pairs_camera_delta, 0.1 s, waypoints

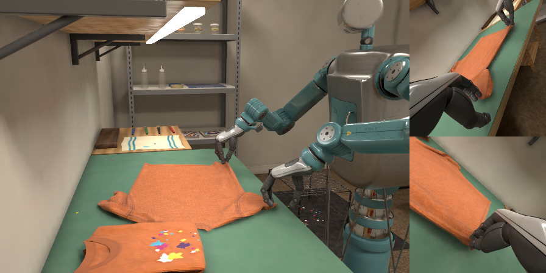R 75 89 1249, -6 97 24, -100 -6 -2, 0, tips 15 40 125, 22 51 126, 4 45 123. L 208 178 898, -7 96 26, 96 13 -26, 40, tips 15 -20 124, 21 -75 126, 4 -74 125. Base. Camera 414, 0 -97 -24

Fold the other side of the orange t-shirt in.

R: rotation rx=+0.0 ry=-0.1 rz=+0.5 thumb thumb_x=+4 thumb_y=+33 thumb_z=-17 index index_x=-3 index_y=-24 index_z=-12 middle middle_x=+1 middle_y=-5 middle_z=-4 | L: position x=+0 y=-9 z=-2 rotation rx=+0.0 ry=+0.5 rz=-0.1 grip=+1 thumb thumb_x=+0 thumb_y=+1 thumb_z=+0 index index_x=+0 index_y=+0 index_z=+0 middle middle_x=+0 middle_y=+0 middle_z=+0 | base forward=+0 left=+0 turn_left=+0.0
